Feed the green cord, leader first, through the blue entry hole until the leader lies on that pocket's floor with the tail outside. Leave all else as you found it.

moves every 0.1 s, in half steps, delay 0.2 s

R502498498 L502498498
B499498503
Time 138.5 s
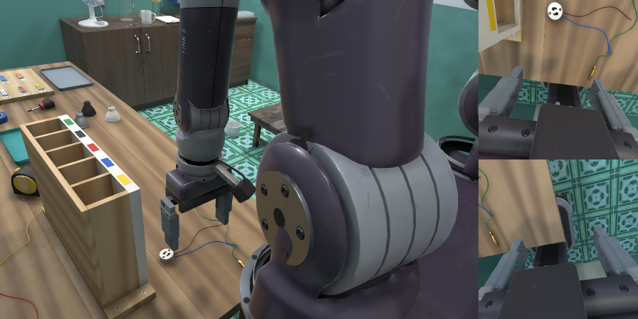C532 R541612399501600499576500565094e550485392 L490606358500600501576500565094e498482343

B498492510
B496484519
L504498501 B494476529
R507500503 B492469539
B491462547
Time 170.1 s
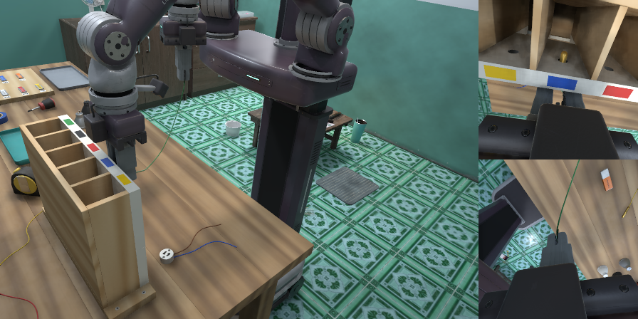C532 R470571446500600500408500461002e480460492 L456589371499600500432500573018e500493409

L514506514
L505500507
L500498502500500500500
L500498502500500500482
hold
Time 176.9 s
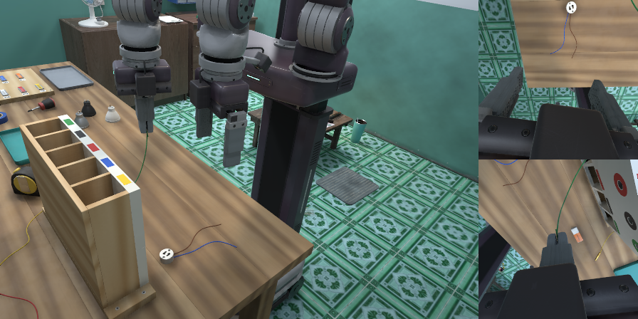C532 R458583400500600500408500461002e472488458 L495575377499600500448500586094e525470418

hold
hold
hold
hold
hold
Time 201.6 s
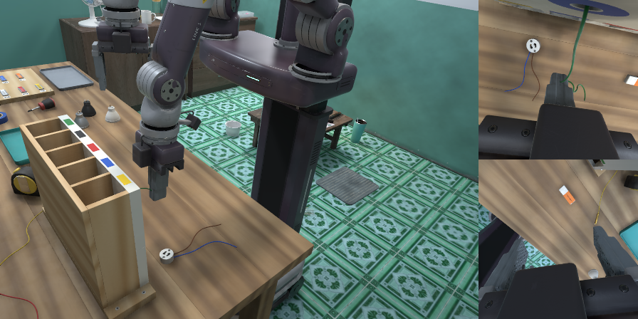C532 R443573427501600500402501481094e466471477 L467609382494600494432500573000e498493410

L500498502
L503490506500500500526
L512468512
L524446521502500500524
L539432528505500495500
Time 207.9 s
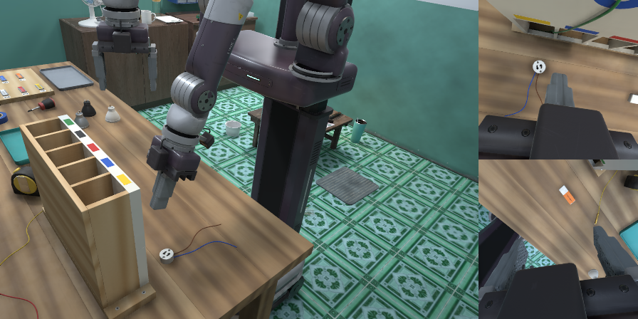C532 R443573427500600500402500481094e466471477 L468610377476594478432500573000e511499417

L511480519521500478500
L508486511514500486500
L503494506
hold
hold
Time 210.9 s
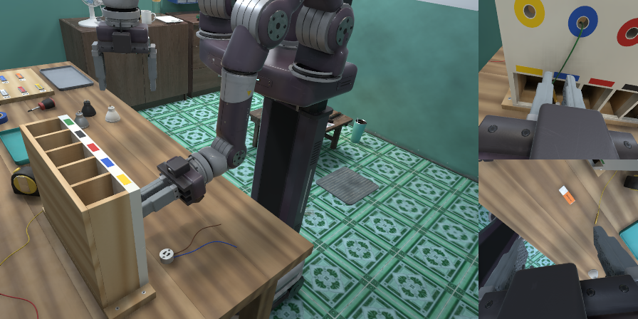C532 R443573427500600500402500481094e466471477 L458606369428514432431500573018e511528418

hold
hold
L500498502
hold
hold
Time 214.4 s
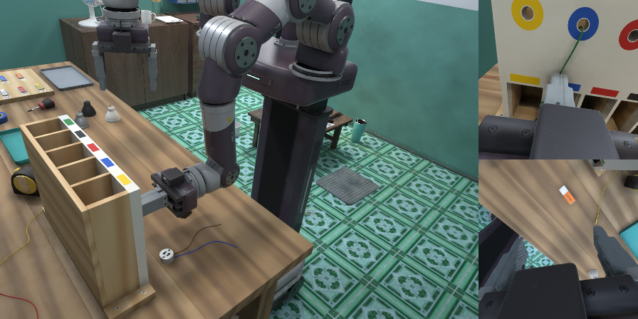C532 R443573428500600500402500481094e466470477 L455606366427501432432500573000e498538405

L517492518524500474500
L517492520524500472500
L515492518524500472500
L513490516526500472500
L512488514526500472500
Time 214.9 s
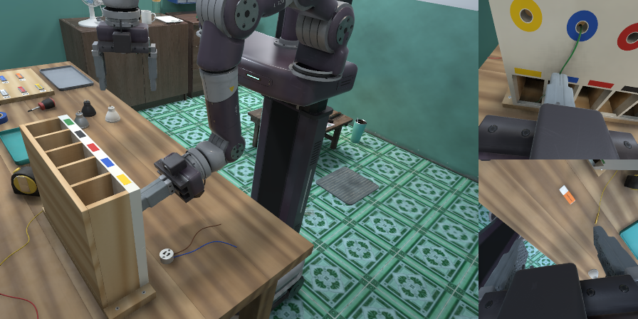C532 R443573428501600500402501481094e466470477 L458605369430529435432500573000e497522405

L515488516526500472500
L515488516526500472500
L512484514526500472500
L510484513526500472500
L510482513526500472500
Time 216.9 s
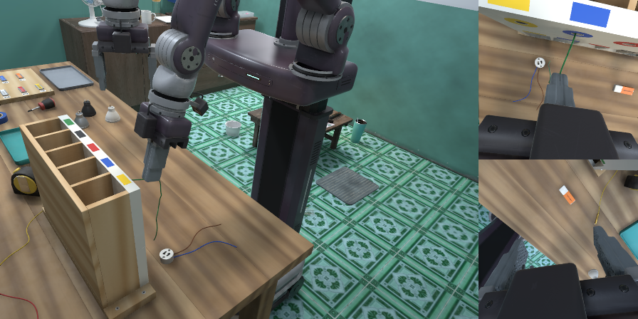C532 R443573427500600500402501481094e466470477 L465594377478595480432500573000e505480413

hold
hold
hold
hold
hold
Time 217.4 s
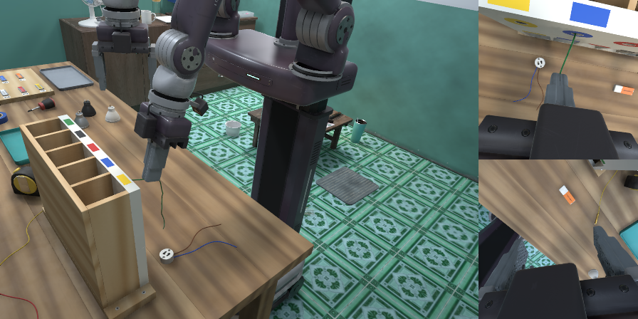C532 R443573428501600500402501481094e466470477 L465594377478595480432500573000e505480413

hold
hold
hold
hold
hold
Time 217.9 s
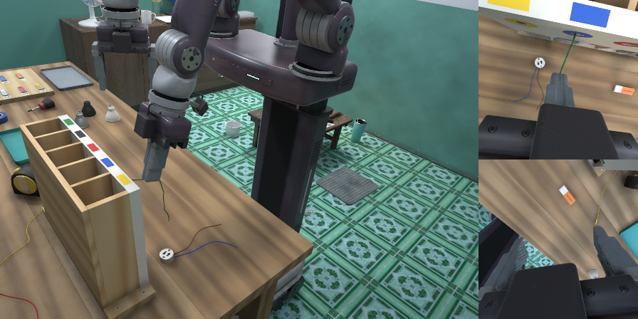C532 R443573427501600500402501481094e466470477 L465594377478595480432500573000e505480413

hold
hold
hold
hold
hold
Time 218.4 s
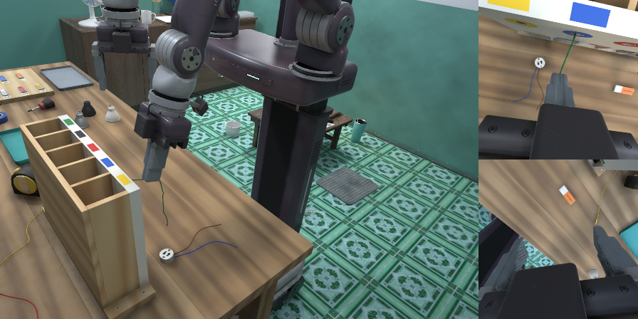C532 R443573427501600500402501481094e466470477 L465594377478595480432500573000e505480413

hold
hold
hold
hold
hold
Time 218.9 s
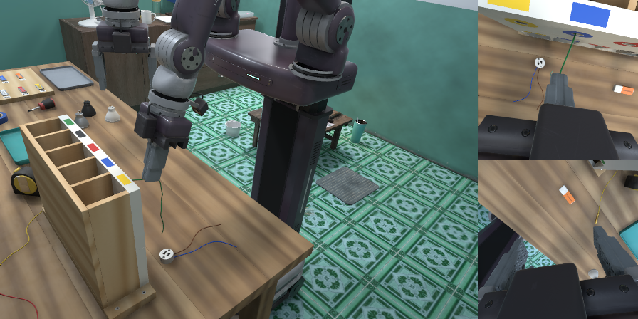C532 R443573427501600500402501481094e466470477 L465594377478595480432500573000e505480413

hold
hold
hold
hold
hold
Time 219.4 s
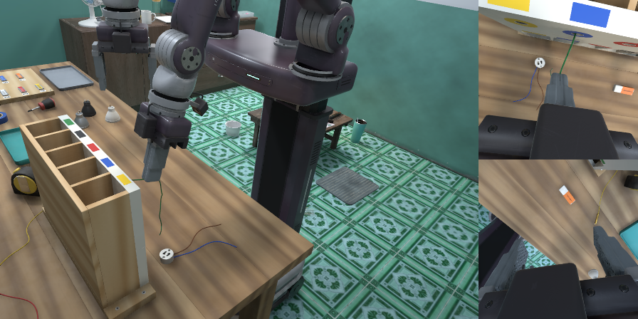C532 R443573428501600500402501481094e466470477 L465594377478595480432500573000e505480413

hold
hold
hold
hold
hold
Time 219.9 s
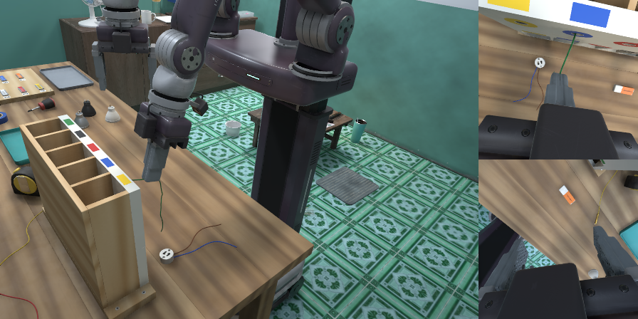C532 R443573428501600500402501481094e466470477 L465594377478595480432500573000e505480413

hold
hold
hold
hold
hold
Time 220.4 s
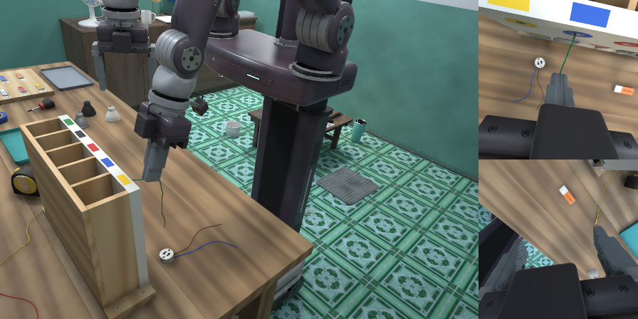C532 R443573427501600500402501481094e466470477 L465594377478595480432500573000e505480413

hold
hold
hold
hold
hold
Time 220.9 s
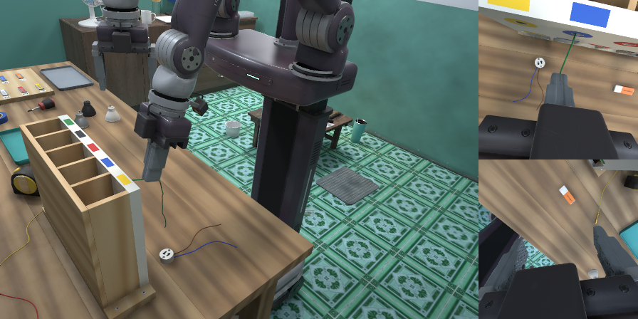C532 R443573427501600500402501481094e466470477 L465594377478595480432500573000e505480413

hold
hold
hold
hold
hold
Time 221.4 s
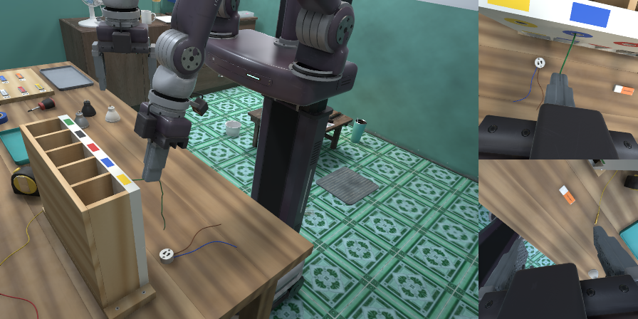C532 R443573428501600500402501481094e466470477 L465594377478595480432500573000e505480413

hold
hold
hold
hold
hold
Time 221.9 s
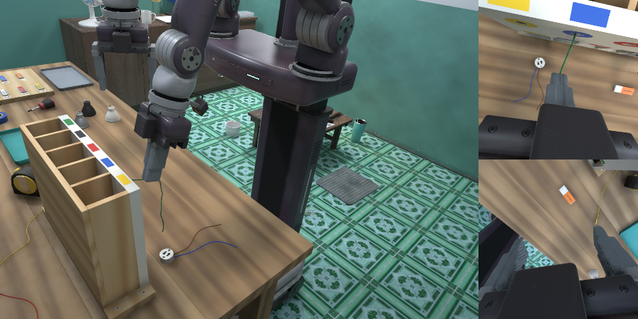C532 R443573427501600500402501481094e466470477 L465594377478595480432500573000e505480413

hold
hold
hold
hold
hold
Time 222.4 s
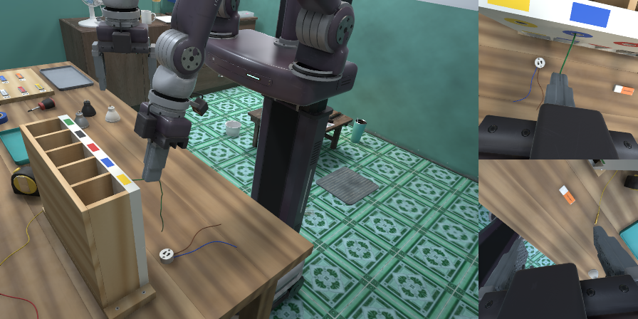C532 R443573427501600500402501481094e466470477 L465594377478595480432500573000e505480413

hold
hold
hold
hold
hold
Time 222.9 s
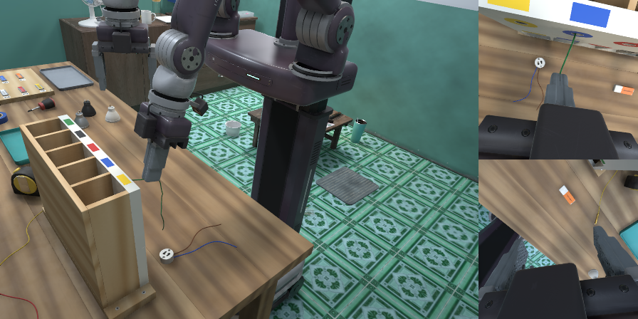C532 R443573428501600500402501481094e466470477 L465594377478595480432500573000e505480413

hold
hold
hold
hold
hold
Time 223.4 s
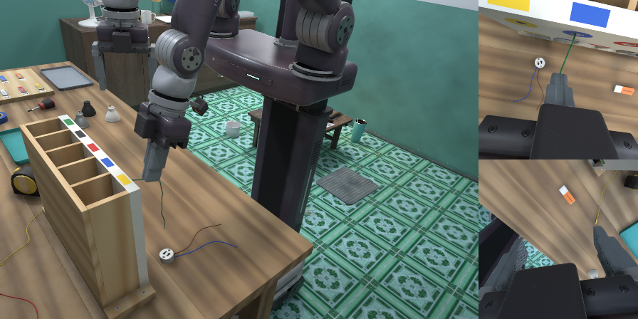C532 R443573427501600500402501481094e466470477 L465594377478595480432500573000e505480413

hold
hold
hold
hold
hold
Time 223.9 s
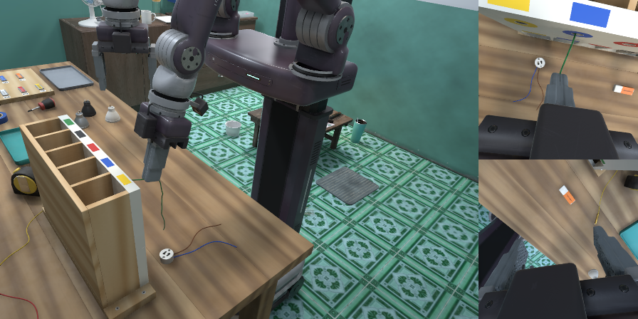C532 R443573428501600500402501481094e466470477 L465594377478595480432500573000e505480413

L500504500495500505500
L494508503494500511500
L496510503492500511500
L500512498488500512500
L495512497486498512500
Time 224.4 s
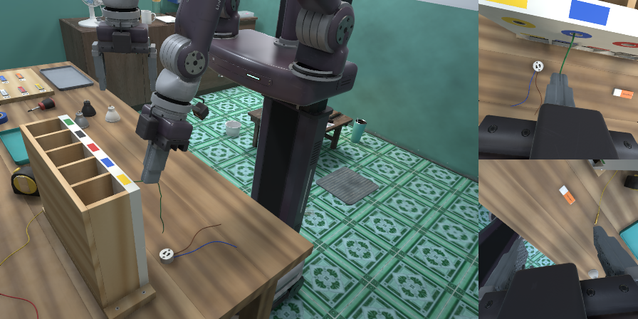C532 R443573428501600500402501481094e466470477 L464595377474594476432499573000e505481413

L493512497486500512500
L494512499486500514500
L493510497486500516500
L491510497486500516500
L491510497486500514500
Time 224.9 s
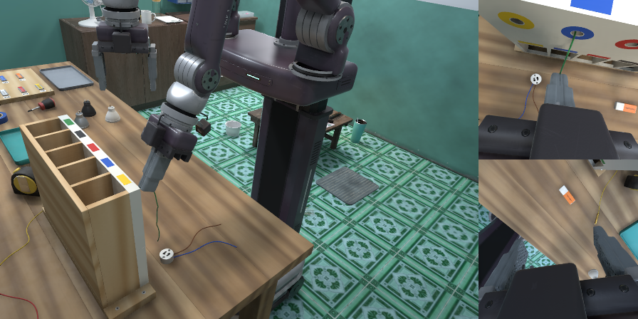C532 R443573428501600500402501481094e466470477 L463599375463586465432500573000e503484412

L493510495486500514500
L491508495486500514500
L491508495486500514500
L491508495486500514500
L491506493486500514500
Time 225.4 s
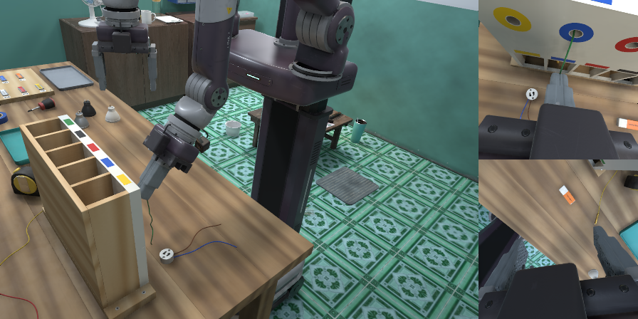C532 R443573427500600500402501481094e466470477 L460602374452575454432500573000e500491409

L491506493486500514500
L491506493488500514500
L489504494488500516500
L491504495488500514500
L496502499491500507500
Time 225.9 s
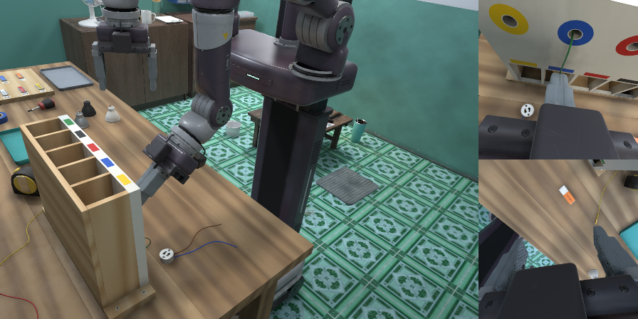C532 R443573428500600500402501481094e466470477 L457604371442561446432500573000e496500407

hold
hold
hold
hold
hold
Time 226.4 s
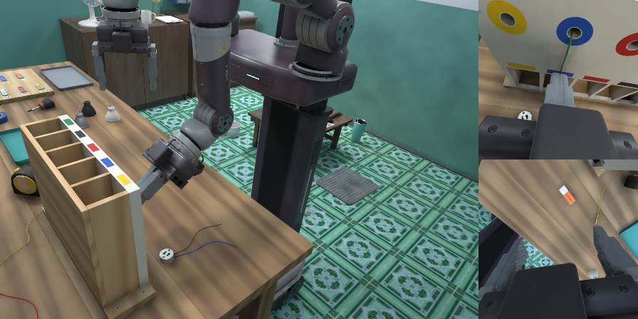C532 R443573428500600500402501481094e466470477 L456605371440556443432500573000e495504406

hold
L500498502500500500521
hold
hold
hold
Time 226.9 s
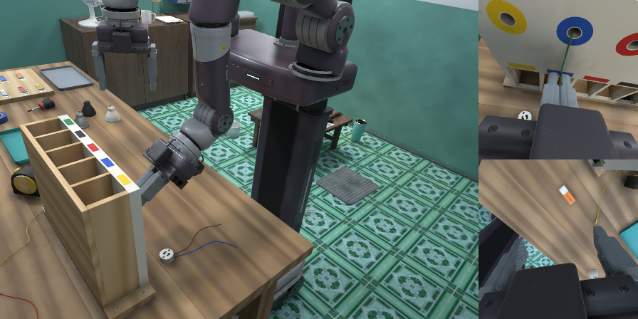C532 R443573428501600500402501481094e466470477 L456605371440556443432500573019e495504406

L502498502500500500512
L514494512505500493500
L528488526514500486514
L536480533519500481500
L540476534523500476513
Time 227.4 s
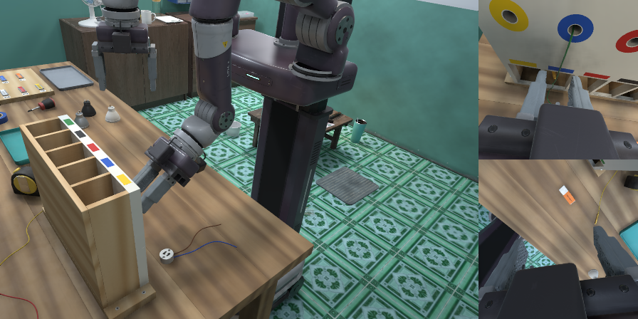C532 R443573427501600500402501481094e466470477 L458604372442560445432500573046e495503407

L539474530528500469500
L538470524531500467512
L538468522531500467500
L538466522531500465513
L536464523533500464500
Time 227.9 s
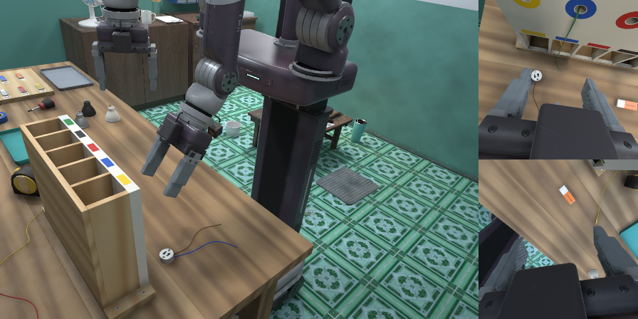C532 R443573428501600500402501481094e466470477 L469598380460584463432500573072e503484412

L536464525533500466509
L536466521530500469500
L531470517524500472500
L518480511515500481500
L507492505
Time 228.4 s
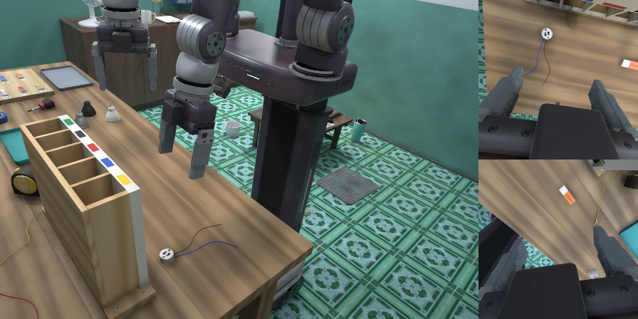C532 R443573428501600500402501481094e466470477 L478589386488599489432500573094e511473417

L503498504
hold
hold
hold
hold
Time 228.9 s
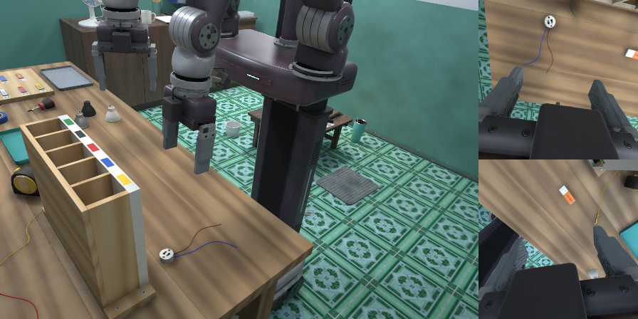C532 R443573427501600500402501481094e466470477 L480587387493600494432500573094e512473417

hold
hold
hold
hold
hold
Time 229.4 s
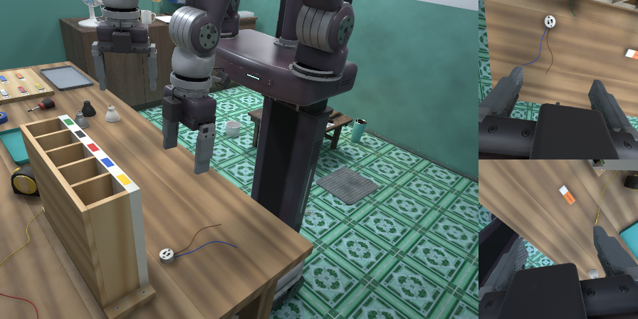C532 R443573427501600500402501481094e466470477 L480587387493600494432500573094e512473417

done
